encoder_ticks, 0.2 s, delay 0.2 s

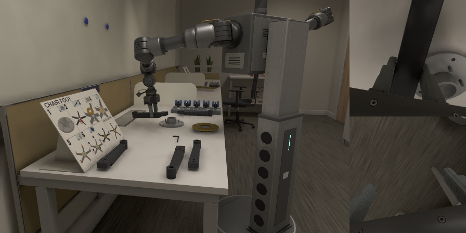R joints 26 115 -39 119 -69 14 108, 258 -608 310, 0 0 -100, 0 100 0, 110. L joints 78 43 -106 83 -68 1 -24, 504 362 78, -11 -6 -99, 43 -90 0, 37. Torso joints 794. Base. Camera -790 1124 429, 79 -56 -24, -58 -82 0
2339,3354,1599,3407,1263,2205,3282,110,2940,2537,843,2993,1272,2060,1770,37,794,0,0,2048

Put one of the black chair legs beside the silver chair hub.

2339,3353,1598,3405,1264,2205,3281,110,2942,2459,844,2909,1276,2052,1770,0,794,0,0,2048
